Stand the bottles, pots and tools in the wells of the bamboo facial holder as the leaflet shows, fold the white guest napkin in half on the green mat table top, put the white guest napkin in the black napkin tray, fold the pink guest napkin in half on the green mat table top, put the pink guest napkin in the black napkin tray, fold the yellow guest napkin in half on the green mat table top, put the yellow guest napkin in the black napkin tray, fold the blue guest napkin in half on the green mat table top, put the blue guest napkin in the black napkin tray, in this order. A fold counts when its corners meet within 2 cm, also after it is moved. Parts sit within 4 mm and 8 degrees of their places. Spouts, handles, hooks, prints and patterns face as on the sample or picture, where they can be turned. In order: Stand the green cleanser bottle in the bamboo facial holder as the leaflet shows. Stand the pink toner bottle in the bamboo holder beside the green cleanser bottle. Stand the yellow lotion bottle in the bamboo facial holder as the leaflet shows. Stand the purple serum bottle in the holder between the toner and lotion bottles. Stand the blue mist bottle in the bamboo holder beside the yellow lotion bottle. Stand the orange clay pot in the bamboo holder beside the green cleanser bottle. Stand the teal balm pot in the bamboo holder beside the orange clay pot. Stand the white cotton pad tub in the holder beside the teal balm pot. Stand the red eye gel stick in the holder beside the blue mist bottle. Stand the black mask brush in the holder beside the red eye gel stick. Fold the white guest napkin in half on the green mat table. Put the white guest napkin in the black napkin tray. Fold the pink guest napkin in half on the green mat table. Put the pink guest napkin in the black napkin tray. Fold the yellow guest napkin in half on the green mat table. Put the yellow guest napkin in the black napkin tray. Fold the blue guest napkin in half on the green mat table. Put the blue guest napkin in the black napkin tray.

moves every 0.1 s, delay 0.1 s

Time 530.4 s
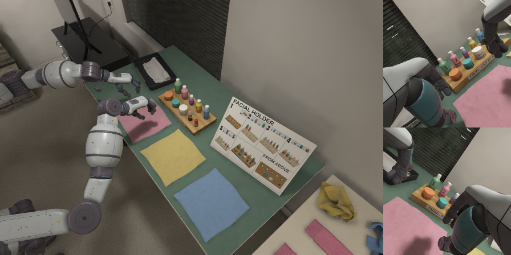C553 R433731452522596519573471562036t521530653i530586655m505586655e394726315 L410733491526596510410528465038t521471653i530413654m506413655e259708490

R473514473505496495500t500489500i500511500m500511500e500519459 L468514477503497493500t500511500i500489500m500489500e463516509
R472515473505496495500t500489500i500511500m500511500e499517459 L468514476503497493500t500512500i500489500m500489500
R472515472505497495500t500489500i500510500m500511500e497517460 L468514477503497494500t500510500i500491500m500491500
R472515472505497495500e495518461 L468515476503497494500
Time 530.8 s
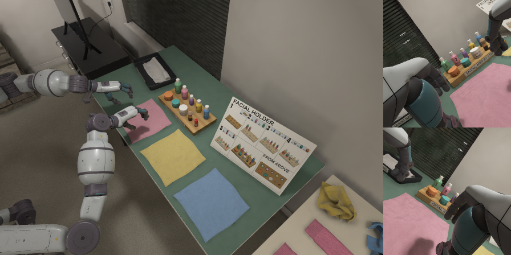C553 R424736443527592527567462563059t521519653i530598655m505598655e394732303 L399737483534593515415537463062t521483653i530401654m505401655e248713493

R473514472505497495500e494516462 L468515477503497494500
R474515473504496495500 L469516476503498494500
R475519475504497496500 L471519478502498494500
R479524478504498496500 L475524481502498495500
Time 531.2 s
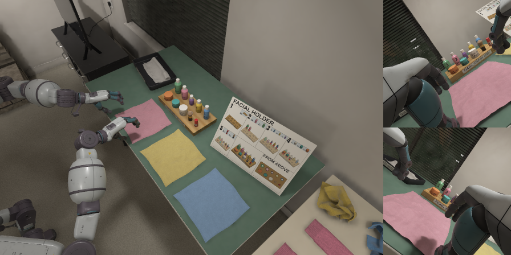C553 R413742432533588534561452563070t521513653i530603655m505604655e391739287 L386743474542588520420547462070t521487653i530397654m505397655e235721494

R486529486504498496500 L484529488502498496500
R494530494503499497500e490516484 L493531495502499496500e488518495
R499527499502500499500e493512491 L498528499502500497500
R501520500501500499500e495509495 L500521501
